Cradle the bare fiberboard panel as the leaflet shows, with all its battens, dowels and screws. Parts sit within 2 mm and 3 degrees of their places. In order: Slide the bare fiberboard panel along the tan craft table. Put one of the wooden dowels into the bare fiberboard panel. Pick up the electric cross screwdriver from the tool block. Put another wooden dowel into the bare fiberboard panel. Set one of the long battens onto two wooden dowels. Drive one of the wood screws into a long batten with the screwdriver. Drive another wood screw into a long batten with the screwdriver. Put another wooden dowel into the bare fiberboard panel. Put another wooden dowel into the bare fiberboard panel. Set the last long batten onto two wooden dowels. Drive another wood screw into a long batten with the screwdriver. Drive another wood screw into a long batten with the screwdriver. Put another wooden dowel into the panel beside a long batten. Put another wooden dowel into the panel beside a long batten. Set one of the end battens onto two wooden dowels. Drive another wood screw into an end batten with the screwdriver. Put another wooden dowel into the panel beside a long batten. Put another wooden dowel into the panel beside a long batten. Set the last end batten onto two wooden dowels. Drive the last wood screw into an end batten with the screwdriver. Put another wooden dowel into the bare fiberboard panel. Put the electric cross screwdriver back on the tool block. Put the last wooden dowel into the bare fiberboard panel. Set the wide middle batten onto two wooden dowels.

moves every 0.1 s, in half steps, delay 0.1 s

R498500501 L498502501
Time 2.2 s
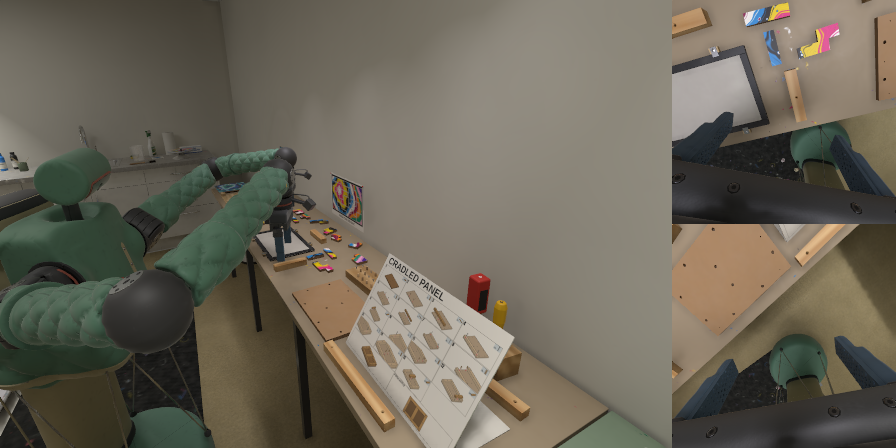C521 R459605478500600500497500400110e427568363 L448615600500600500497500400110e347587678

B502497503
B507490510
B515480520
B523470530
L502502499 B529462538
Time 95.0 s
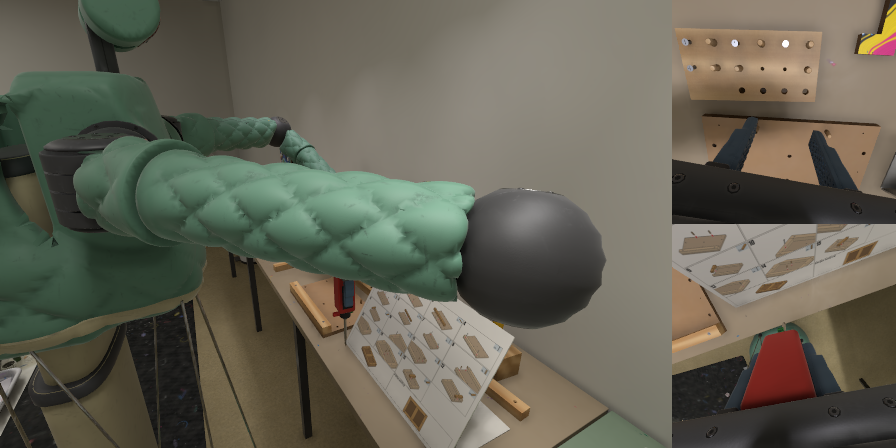C521 R500617434499600500532500405042e534531317 L518653534500600500525500403060e437535611

L600466452500540500500e595494439
L597470450501540498500e588500439
L595472446501540498500e589500432
L586478440501540498500
L579484433500540500500
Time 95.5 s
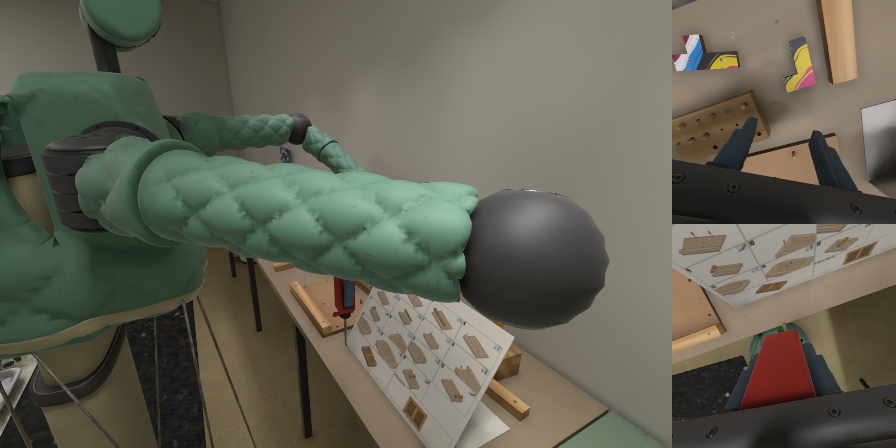C521 R500617434500600500532500405042e534531317 L544646522500600500490500400060e458531598

L569492426500540500500
L560496422500540500500e573518424
L550502416499540497500e569520423
L542508405499540497500e567526420
L531516400500540500500e564532416
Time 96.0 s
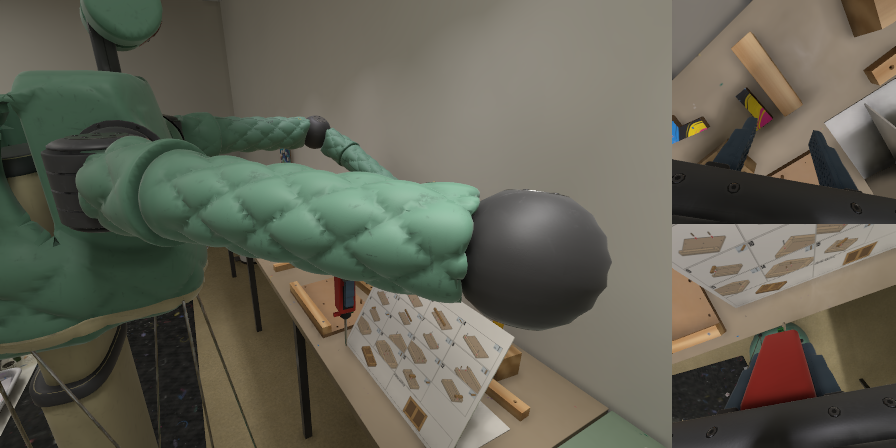C521 R501617434499600500532500405042e534531317 L561646502500600500455500410060e476533581

L525518396500538500500e562532412
L521524391500540500500e556536410
L517526393499538497500e551542411
L515526389499540497500e548542407
L514526391498540499500e545542405
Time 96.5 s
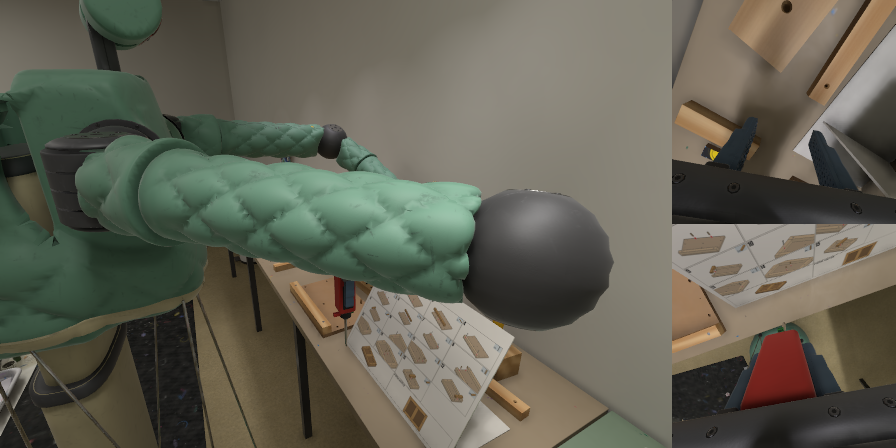C521 R501617434499600500532500405042e534531317 L568652474500600500427500431060e490539561

L512524407500534500500e538538412
L509528426500528500500e527542424
L505536453501518498500e519544440
L503538478e509544458
L497530493e504536473
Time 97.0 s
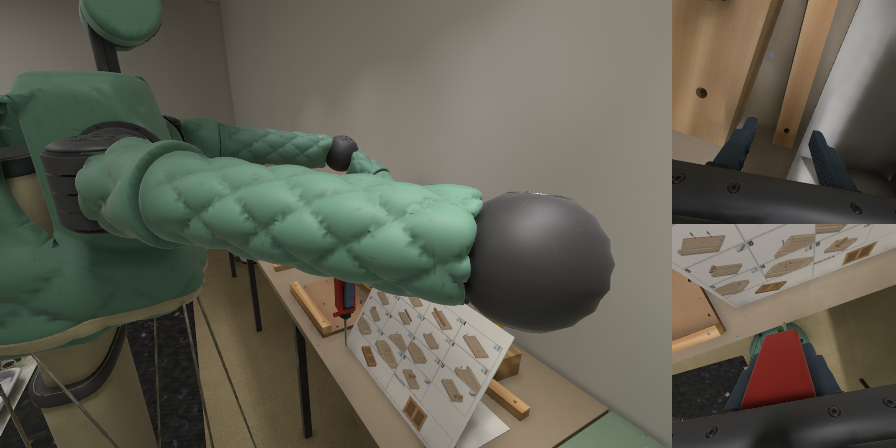C521 R501617433499600500532500405042e534531318 L571661455500600501413500451060e499546543

L497510501498500499500e503520485
hold
hold
hold
hold
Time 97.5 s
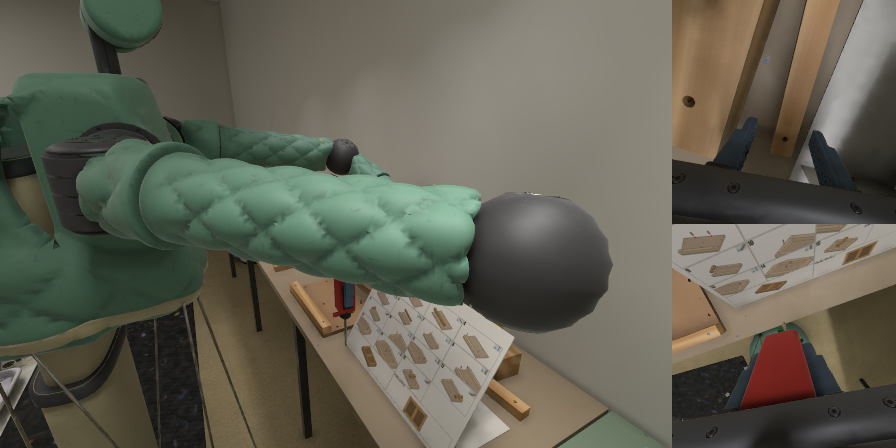C521 R500617434499600500532500405042e534531317 L571664454500600500413500451060e499549541

L496498502
L497496505
L497496505
hold
hold
L505504486
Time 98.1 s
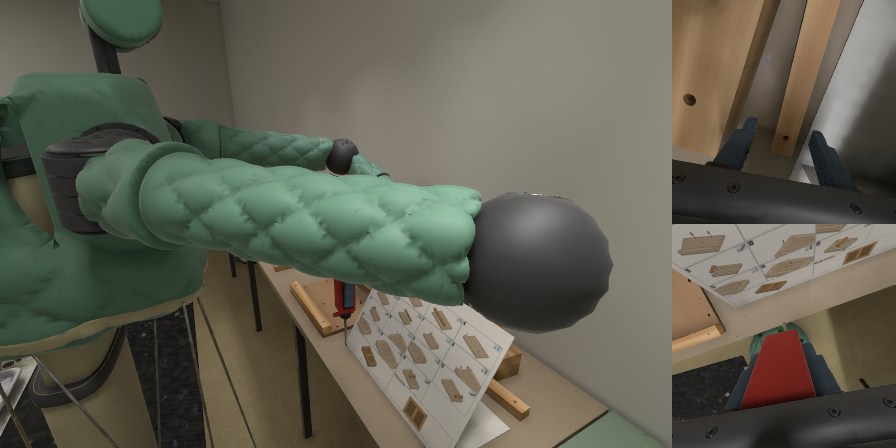C521 R501617434499600500532500405042e534531317 L571664455500600500413500451060e499549541

L513512470
L521524454
L524530451
L514534466e509542441
L505530486e504532459
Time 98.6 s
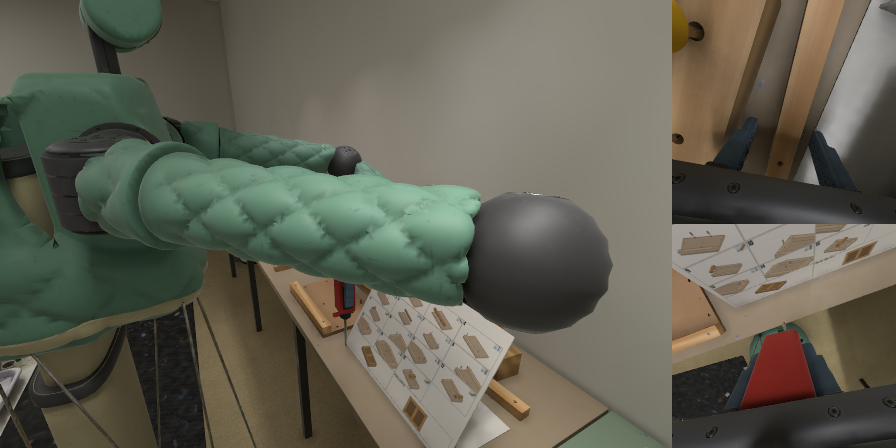C521 R501617433499600500532500405042e534531317 L575669447500600500413500451060e501554532

L498518499
hold
hold
hold
L497496501500500500460
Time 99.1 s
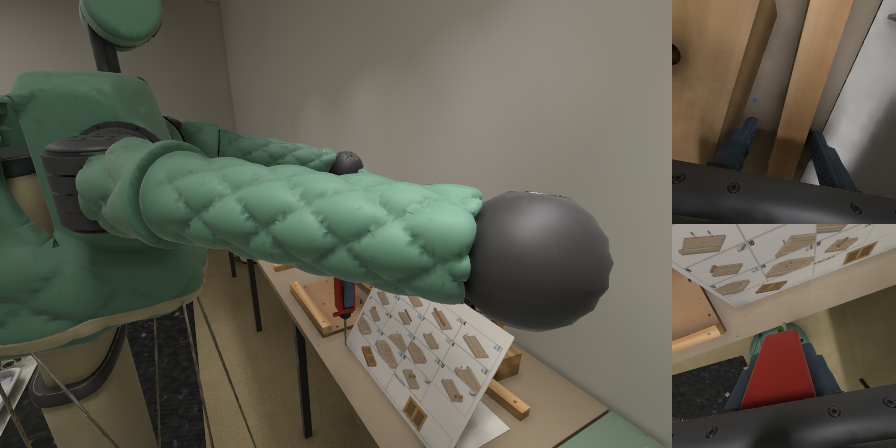C521 R500617434500600500532500405042e534531318 L576673445500600500413500451060e502557529

L497496501500500500460
L497496501500500500460
L496496502500500500460
L498496503500500500470
hold
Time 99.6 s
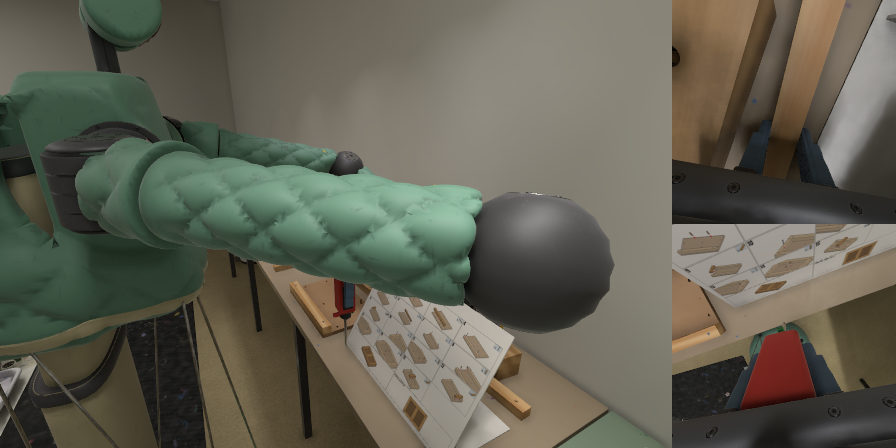C521 R501617434499600500532500405042e534531318 L576673445500600500413500451030e502557528

L497492501
L497474501
L496450502
L491434520
L482430541e494464542
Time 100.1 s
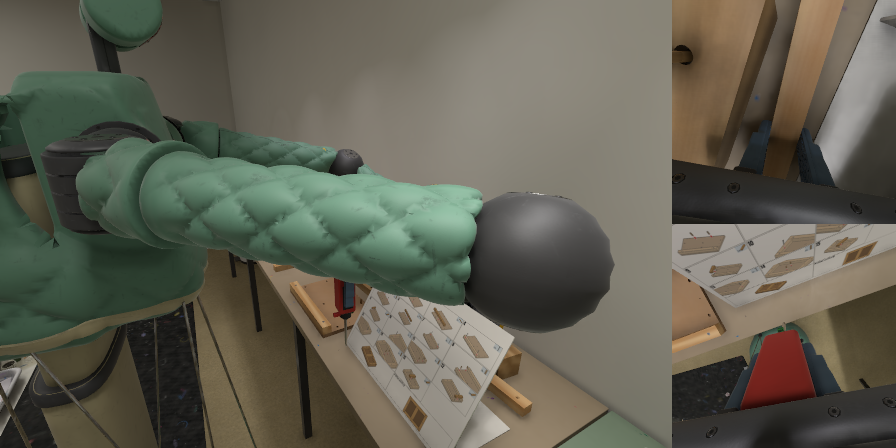C521 R501617434499600500532500405042e534531318 L576669445500600500413500451030e502554530

L472440570498502499500e485464565
L462454588e477470576
L458464602e468476587
Re498496499 L458464602e464478582
L458464602502502501500e461478580
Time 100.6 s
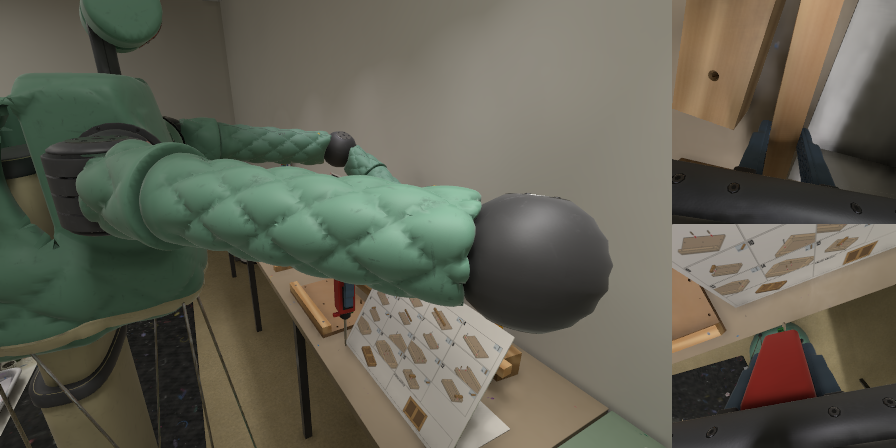C521 R500617434499600500532500405042e534531318 L569656463500600500412500452030e496542550

L456466601e457480577
L454468600500502500500e451484580
L450470602e444484583
L446474601e443486577
L444478597499502502500e442486572
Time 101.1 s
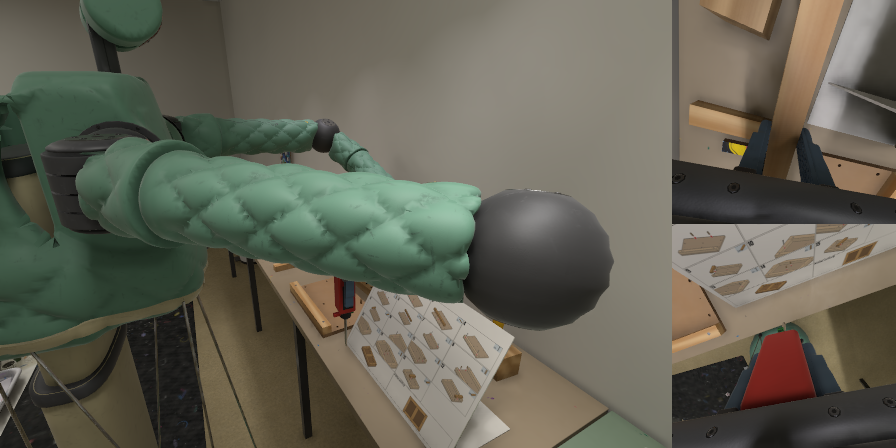C521 R501617434499600500532500405042e534531317 L558648488500600500412501453030e483534573

L440480599e437486571
L437486597e437488568
L436488594e436490563
L434490593500502500500
L434488590
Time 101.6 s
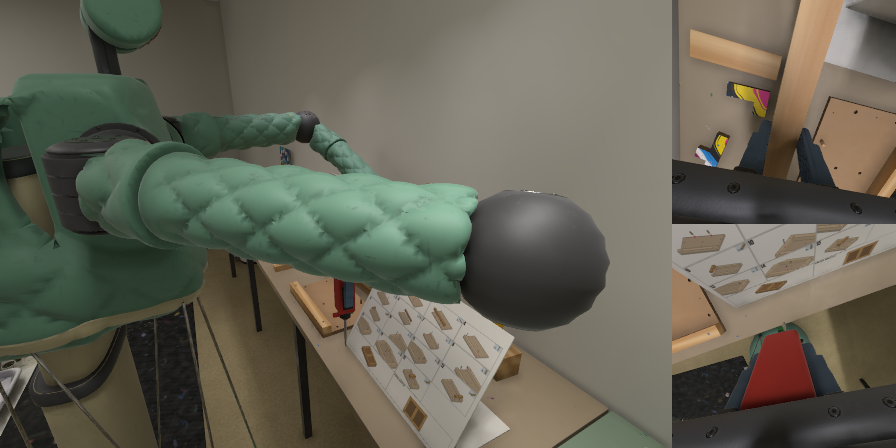C521 R500618434499600500532500405042e534532317 L543645513500600500411500454030e464529593

L427498593500502500500e421498560
L423502588e422496554
L423508578500502500500
L415528561
L411544541
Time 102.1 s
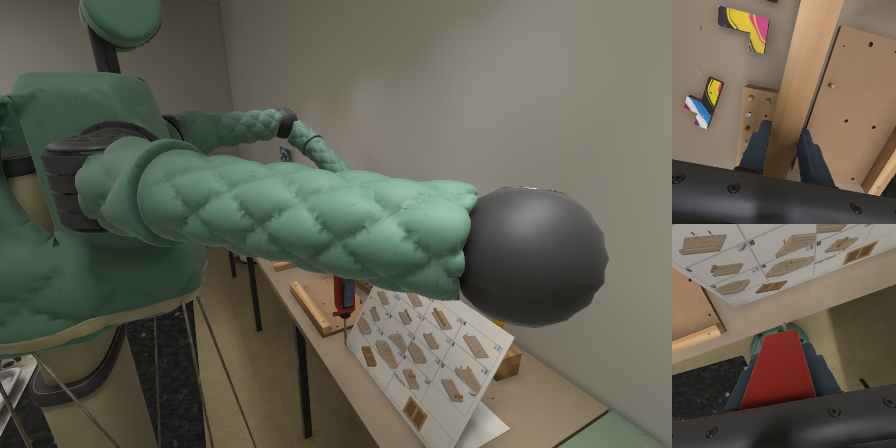C521 R500617434500600500532500405042e534531317 L525645535500600500410500456030e442526609

L410558519e460530519
L416562506e463546516
L441556498500502500500e472558510
L465548498e487556501
L487524498
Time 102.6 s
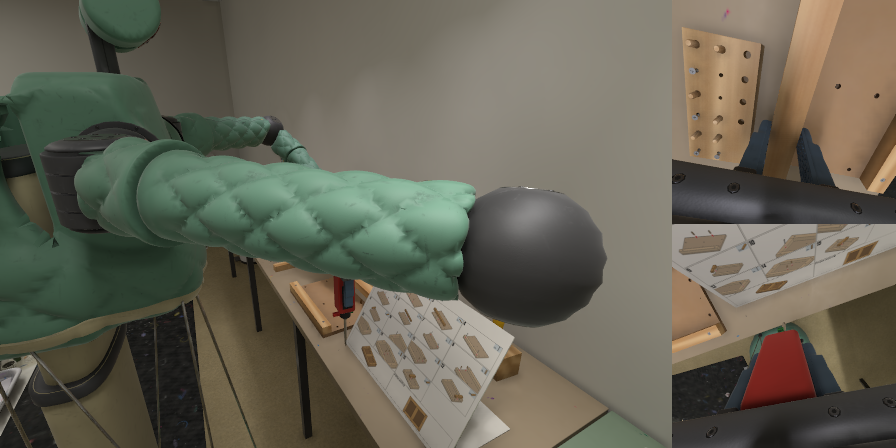C521 R500617434499600500532500405042e534531317 L504659541500600500410500456030e428536615

L496508499
hold
hold
hold
hold
L498496496
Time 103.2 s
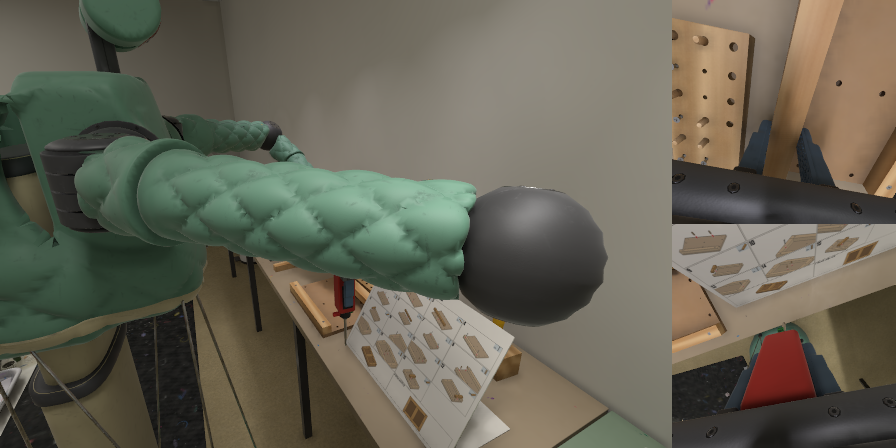C521 R500617434500600500532500405042e534531317 L503663541500600500410500457030e427539616

L499496494
hold
hold
hold
L498506496500498500500
L498514496
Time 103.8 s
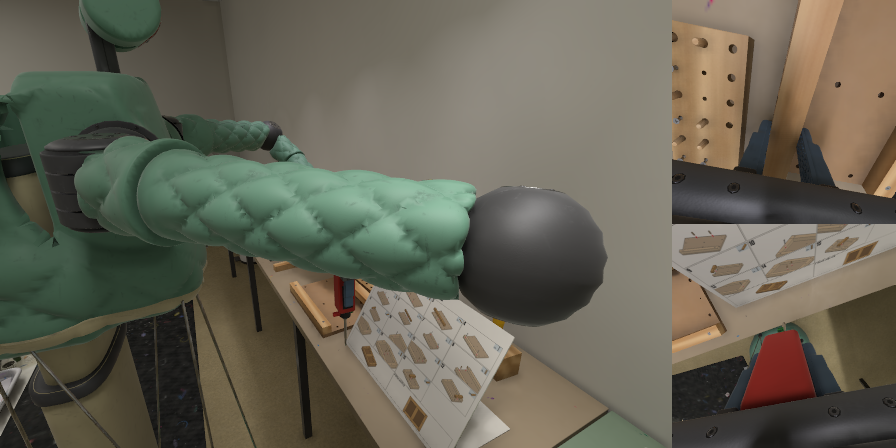C521 R500617434499600500532500405042e534531317 L503663541500600500410500457030e427539615

L499514497500498500500
L498508499
L498504499
L498504499
hold
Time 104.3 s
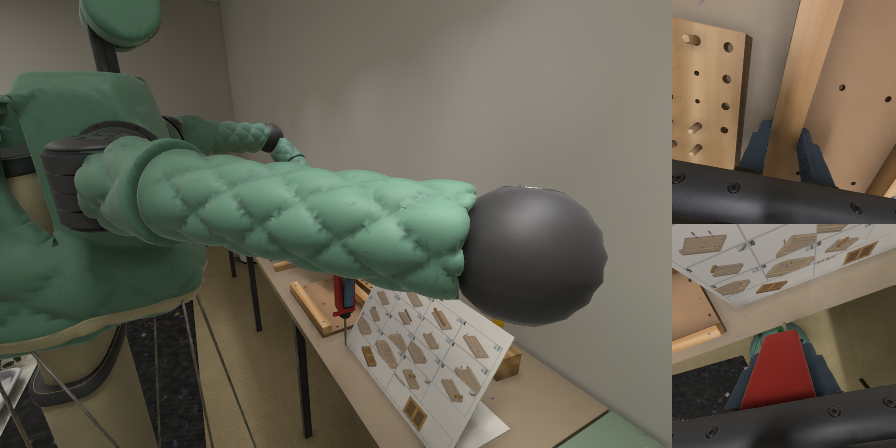C521 R500617434499600500532500405042e534531317 L503666541500600500410500456030e428541615

hold
hold
L499498497
L499498497502500501510
L499496497500500500508
hold
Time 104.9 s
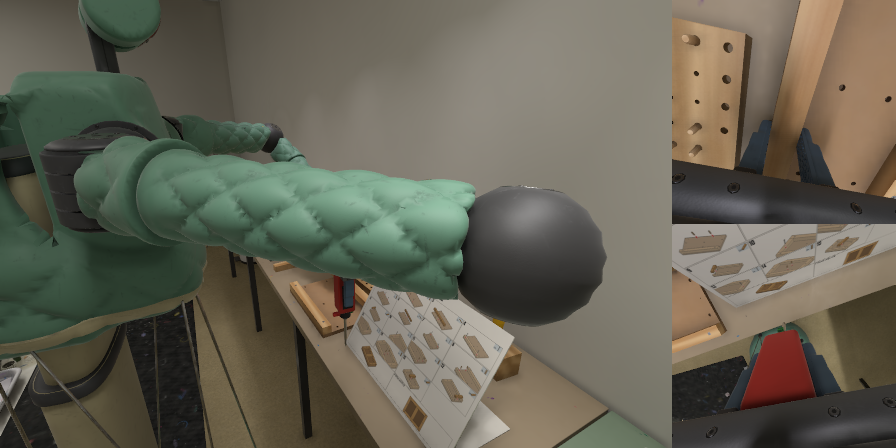C521 R500617434499600500532500405042e534531317 L503666541499600500410499456033e428541615

hold
L497496498
hold
L499494497
L501480491
L506466480
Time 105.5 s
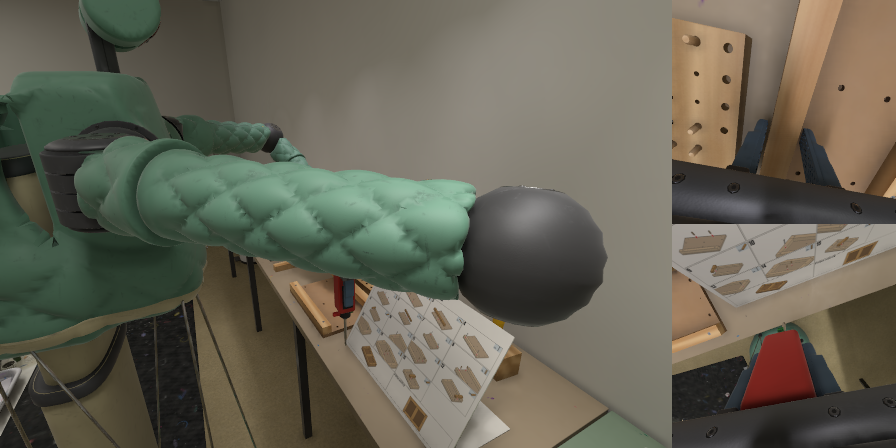C521 R500617434500600500532500405042e534531317 L503666540500600499410500456038e428541615

L519472457e545494480
L527486439
L527498439
L521498451
L510498475
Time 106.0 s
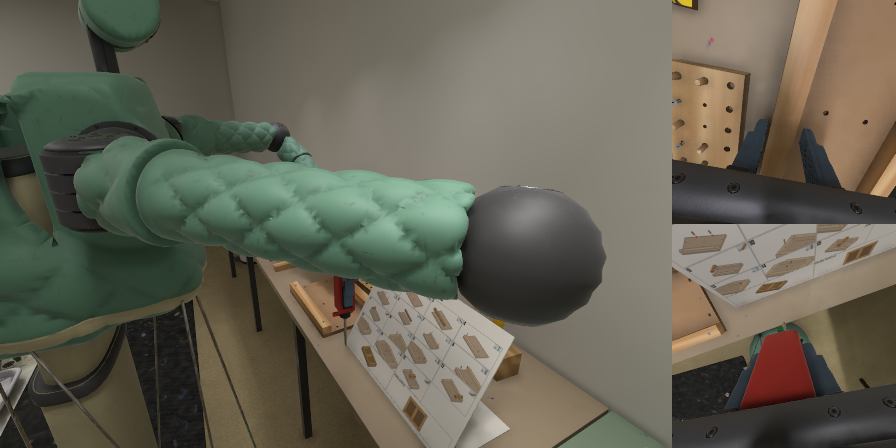C521 R500617434499600500532500405042e534531317 L508662530500600500410500456038e437540611

hold
L496498499
L497496498501500498462
L498498499
hold
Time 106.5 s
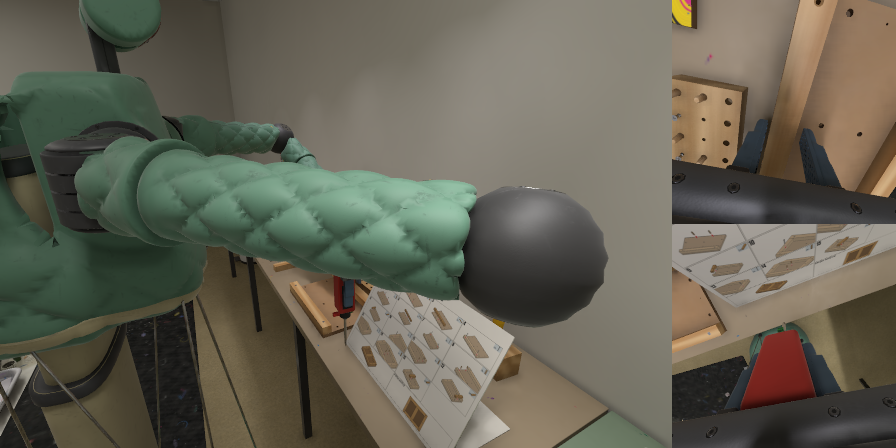C521 R500617434500600500532500405042e534531317 L509662527500600500410500455038e439541609

L498498499
hold
hold
L498498499
L498508499
L497516501
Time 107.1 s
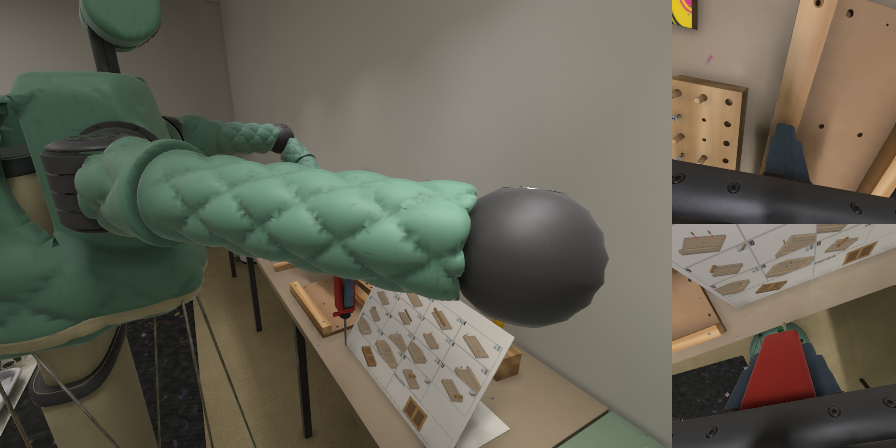C521 R500617434499600500532500405042e534531317 L509662527500600500410500455000e439541609

L496522499
L497526501
L496534499e519520486
L494538501
L494546501
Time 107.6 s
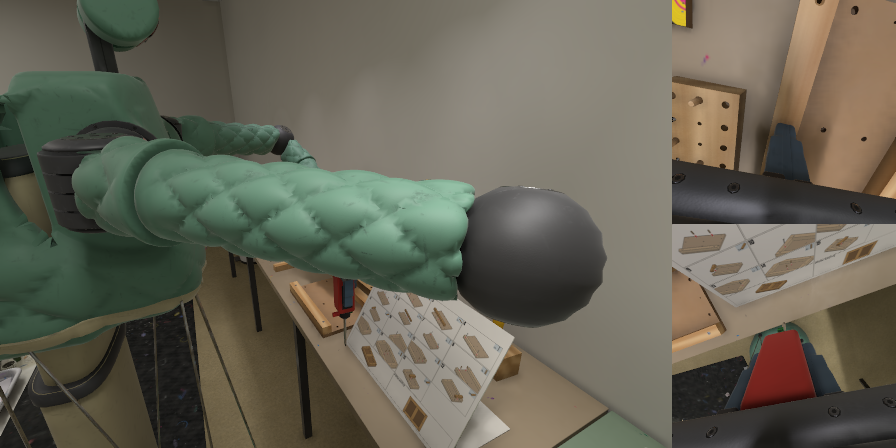C521 R500617434500600500532500405042e534531317 L509665527501600500410501456000e440543609

L494550501
L494548501
hold
hold
L496514499
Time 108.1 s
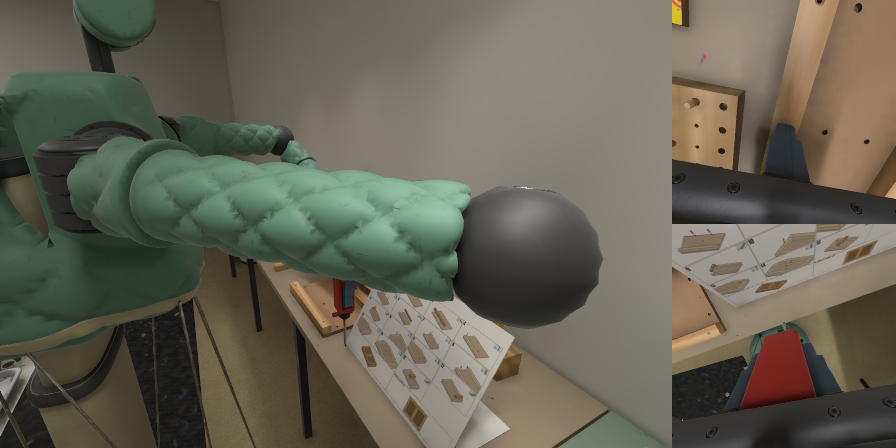C521 R500617434500600500532500405042e534531317 L509666527501600501410501456000e441544608

L495488504
L485480526e478484514
L471476550
L460486567
L462498564
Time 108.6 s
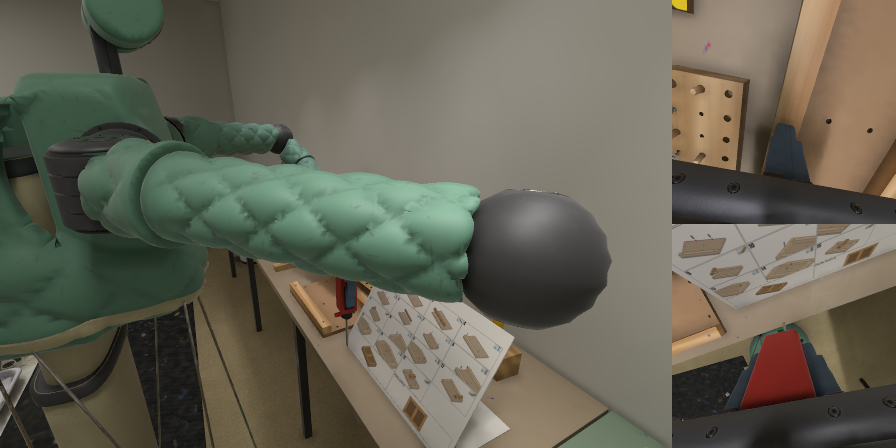C521 R501618434499600500532500405042e534531317 L508664532500600500410500456000e436541611

L475518541
L490532518
L499540502e523520487
L501542498
L500544500
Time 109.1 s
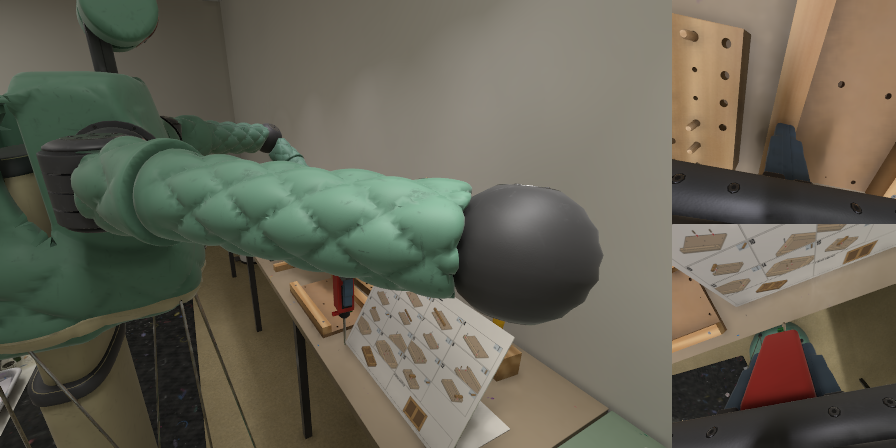C521 R500617434500600500532500405042e534531317 L502666541500600500410500456000e427541615

hold
hold
hold
L498512499
L499486494
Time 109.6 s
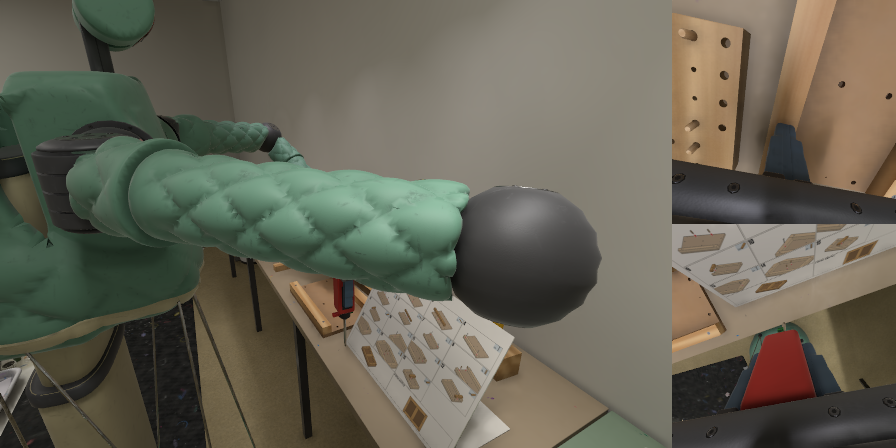C521 R500617434500600500532500405042e534531317 L502667541500600500410500456000e428541615

L510476471
L525472442e557496473
L539480403e593508452
L553488382e614516435
L550500387
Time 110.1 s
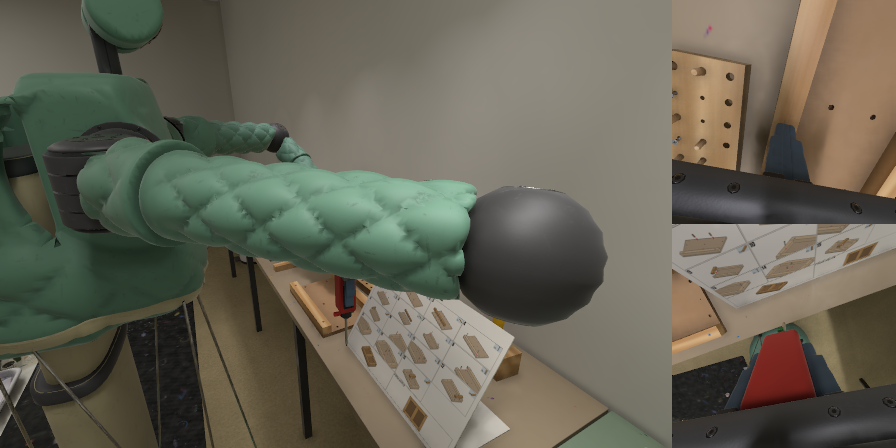C521 R501617434499600500532500405042e534531317 L507663531500600500410500456000e436541611

L539510418
L518522459
L502532487
L494538505
L491540506
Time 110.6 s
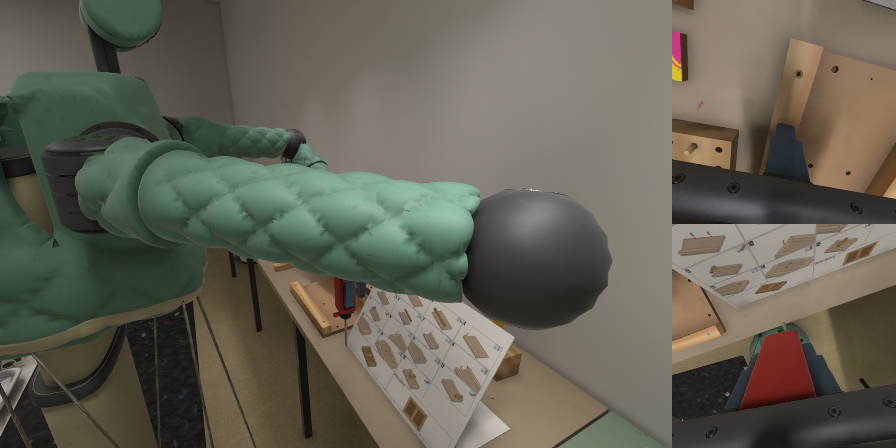C521 R501617434499600500532500405042e534531317 L516666513500600500410500455000e451546601

L491544506
hold
hold
hold
L491518506e506506494
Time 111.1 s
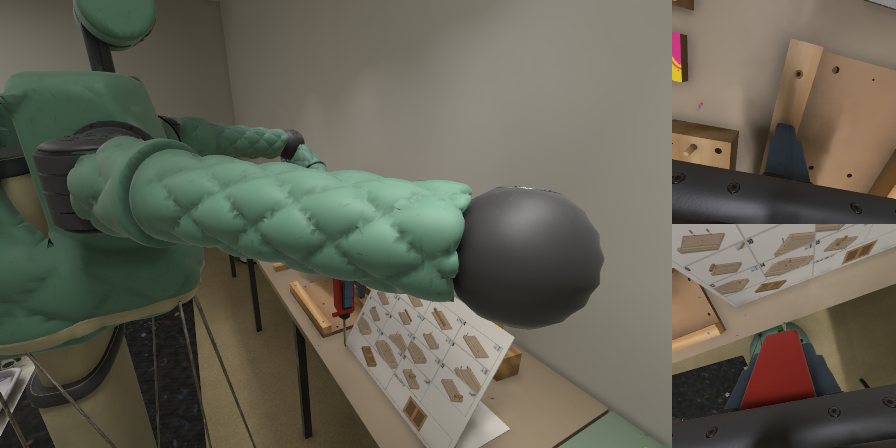C521 R500617433500600500532500405042e534531317 L516667513501600500410501455000e452547601

R498494506 L491494506e503492499
R499488526 L491460506e496478507
R497480551 L489432505500496500500e488466514
R497474580 L474438509500484500500
R498472600e541492607 L454472517500472500500
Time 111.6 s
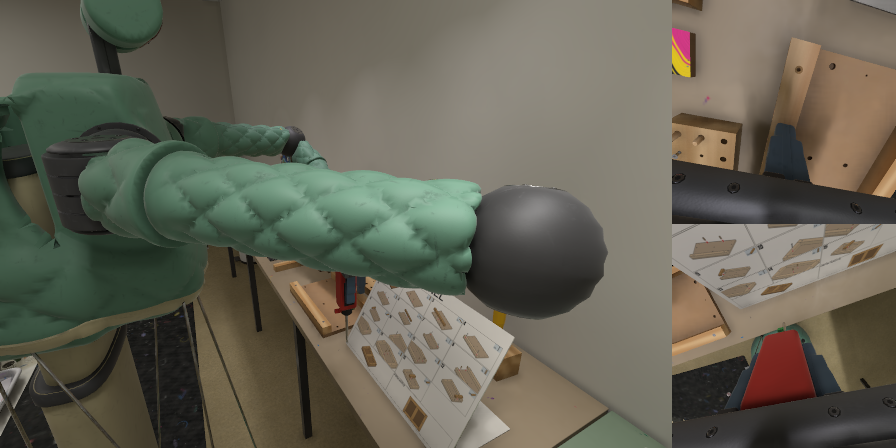C521 R502616439499600500532500405042e536530322 L515660514500600500411500454000e450542603

R502472608e537494617 L445496523500464500500
R505472610e531494615 L445504523500460500500
R508476609e526496612 L445506523500460500500
R509476608e521496608 L444504522500460500500
R511480604e514502604 L447502522500460500500
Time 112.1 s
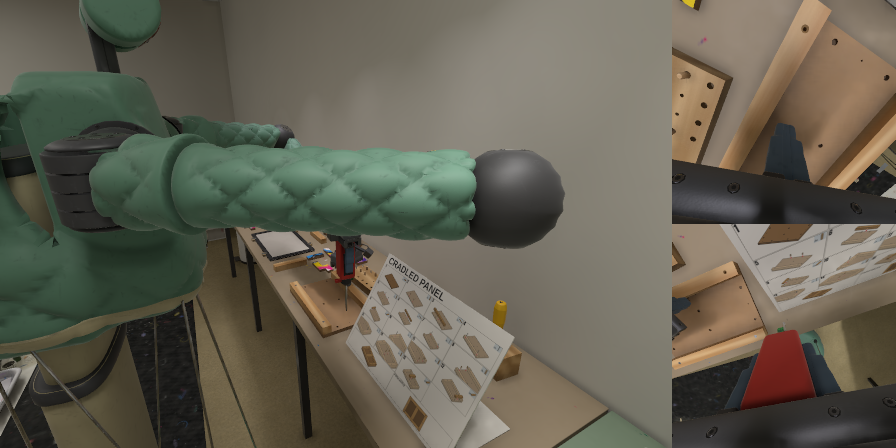C521 R502610466499600499532500405042e545528351 L503658520500600500429500430000e438542610

R516482608e510502606 L446500519500460500500
R522490607e506506601 L446502519500460500500
R527498603e501514598 L443506520500462500500
R535502601e499516591 L445502521502462501500
R539510599e497516587 L447502522502460501500
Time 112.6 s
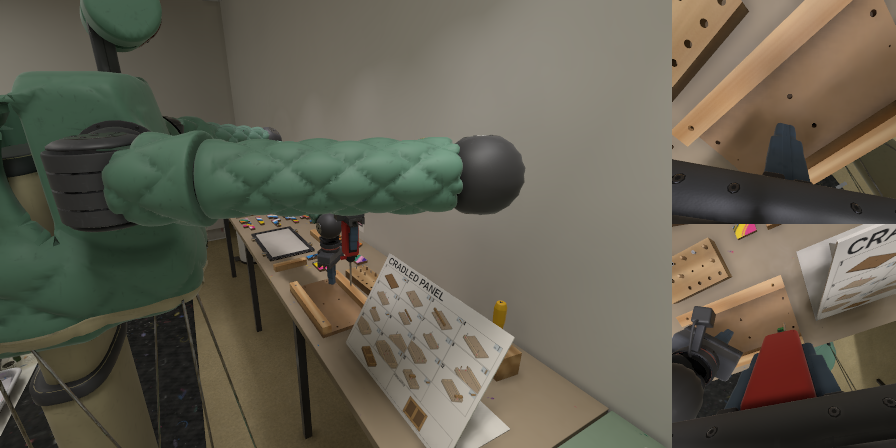C521 R507608494499600499532500405042e547528377 L489659525500600500458500409000e424545616

R545516594 L448502520500460500500
R549520591 L446502519500462500500
R555524590 L445500521500460500500e448502513
R556530589 L445504521500460500500
R559530588 L445502521500460500500
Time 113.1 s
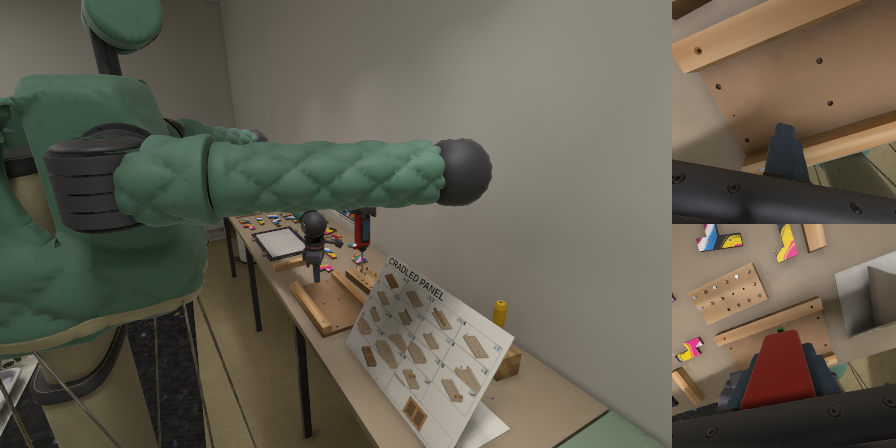C521 R519613519499600499532500405042e545532398 L476660531500600500491500400000e409547621

R557534587 L445504521500460500500
R556530584e473532593 L447502522500460500500
R552530576e471530589 L446502519500460500500
R540532556e474532567 L450502517500462500500
R524534528e480534547 L456504516500464500500
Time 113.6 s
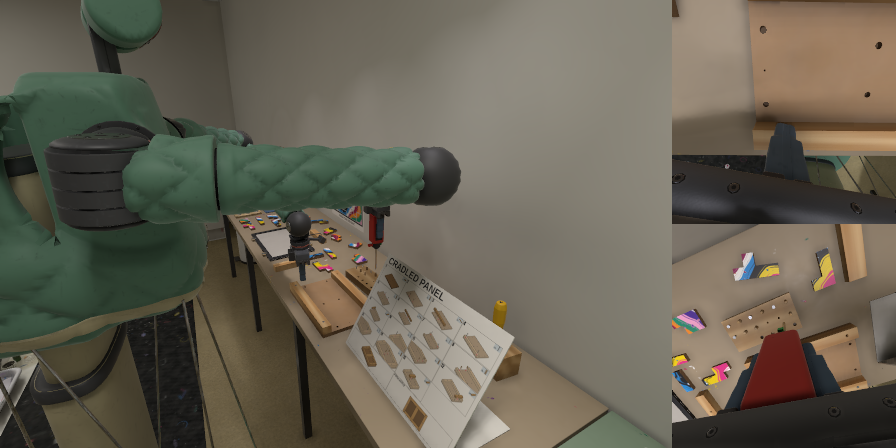C521 R533621542499600499532500405042e540538418 L462661537500600500527500404000e392547624

R510522507 L469510510500474500500
R504506498 L477520506
L489520502502496501500
L496516499
L499514497500500500500
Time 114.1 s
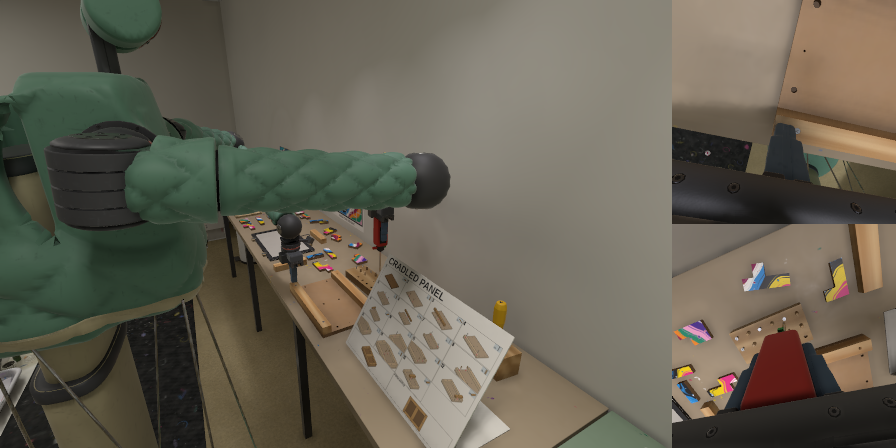C521 R536626546500600500532500405042e538541422 L455665540500600500544500410000e385548624

L497514498
hold
hold
hold
hold
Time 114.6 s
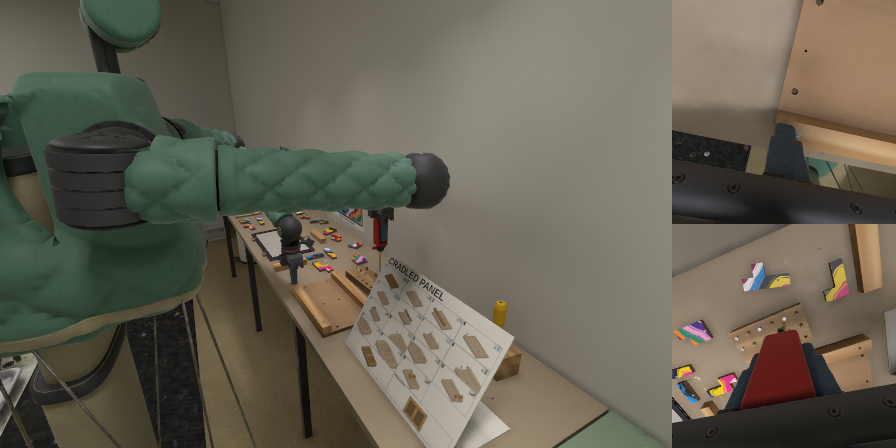C521 R536626547500600500532500405042e538541423 L455667540500600500545500410000e385549624

L497510498
hold
R499494497
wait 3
R499504497
R498516496
R497522498
R498520499
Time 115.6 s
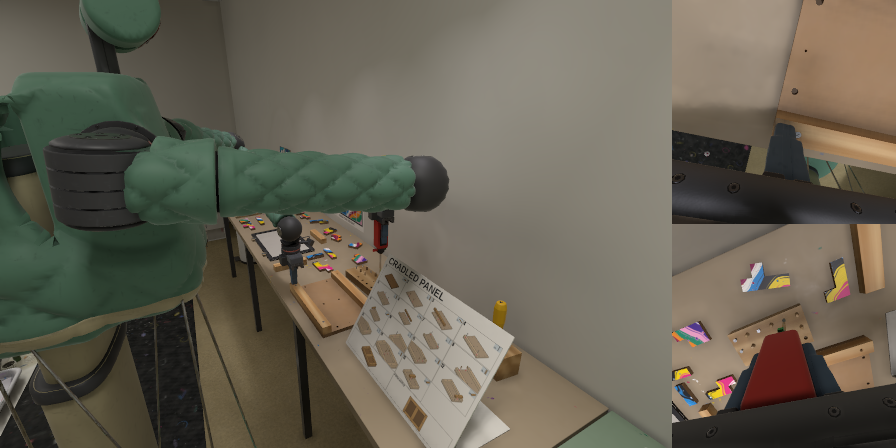C521 R536629546499600500532500405042e537543423 L455667540500600500545500410000e385549624

R498514499
R498512496
R498506496
R499506497
hold
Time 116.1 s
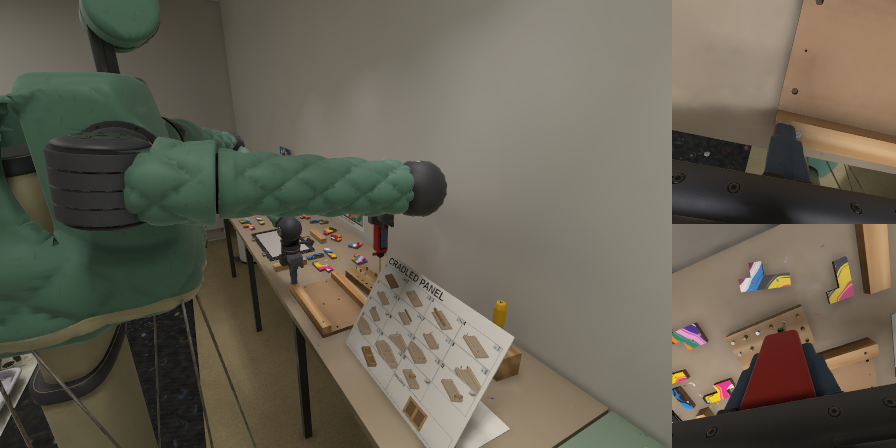C521 R536633546500600500532500405042e537546423 L455667540500600500545500410000e385549624

hold
hold
L498510499
hold
hold
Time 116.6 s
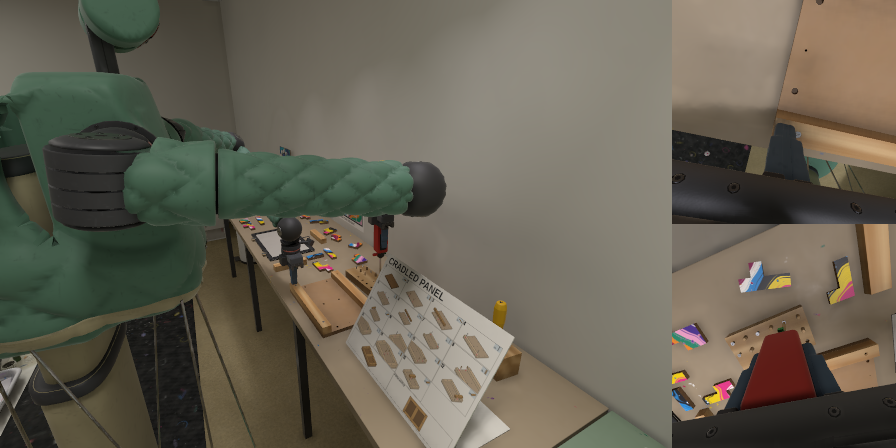C521 R536633547500600500533500405042e537546424 L455667540500600500545500410000e385549624

R498498496
R498490496
R498470496
R498448499e500474507
R498438499
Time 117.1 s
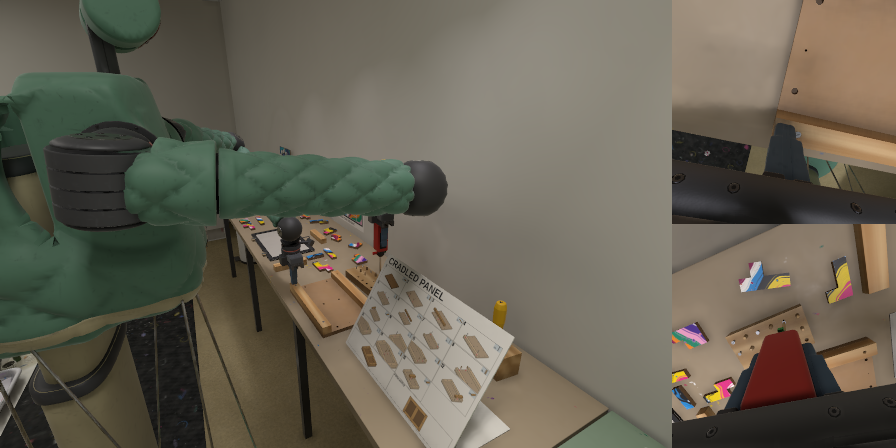C521 R536630547499600500532500405042e537545423 L455667540500600500545500410000e385549624

R498444496
R498464496
hold
hold
hold
hold
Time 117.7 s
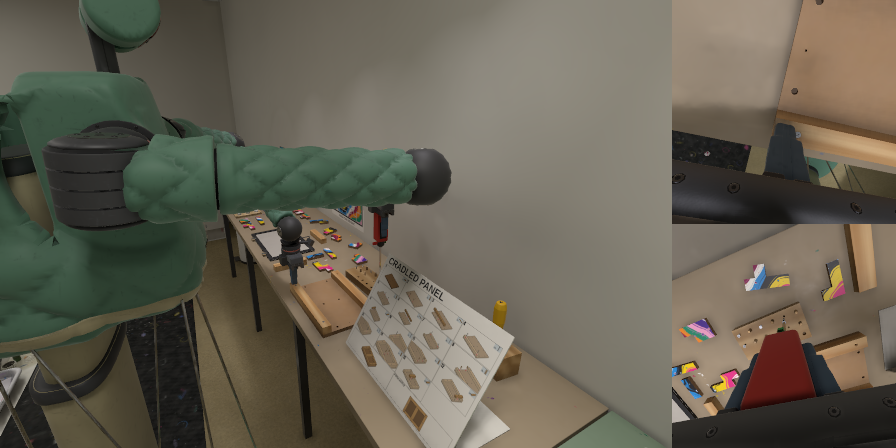C521 R536622547499600500532500405042e538539422 L455667540500600500544500410000e385549624

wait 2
R496476488
R492460473
R484462441
R473482414e520490434
R471494396e522490421
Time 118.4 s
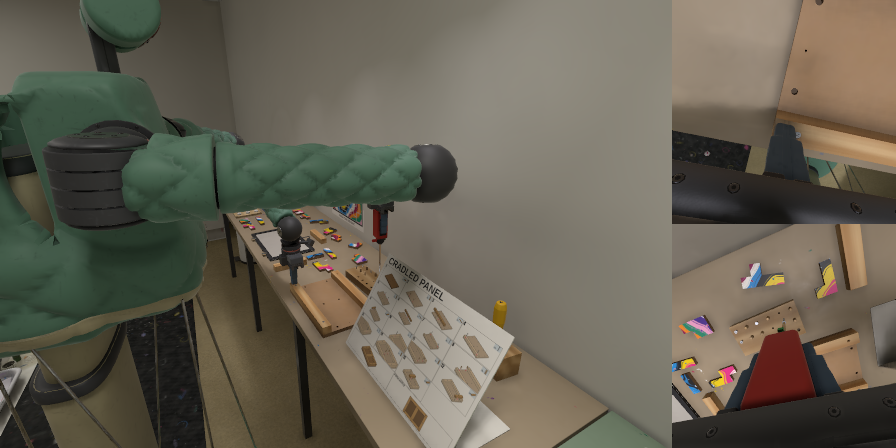C521 R534617541500600500532500405042e540536416 L455667540500600500544500410000e385549624

R468496394 Le513502499
R469496397
R467494395
R468496398
R471498403e506498427
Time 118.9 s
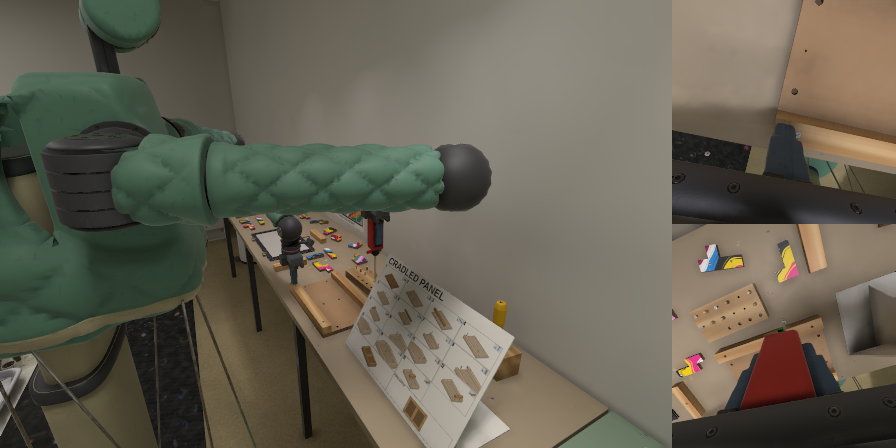C521 R527616515500600500532500405042e546533393 L455667540500600500544500410000e386549624

R478506425
R487512455
R490514479
R497502493
hold
